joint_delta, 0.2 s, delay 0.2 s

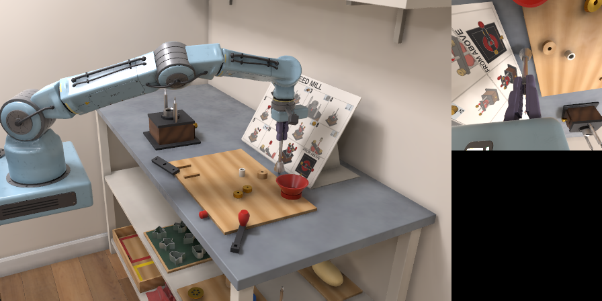R joints 28 66 39 45 -64 92 -117, 733 -188 136, 0 0 -100, -100 3 0, 6. Torso joints 584. Camera 16 -1249 644, 41 82 -40, 90 -44 2

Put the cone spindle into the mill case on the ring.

R478420538644507461640494
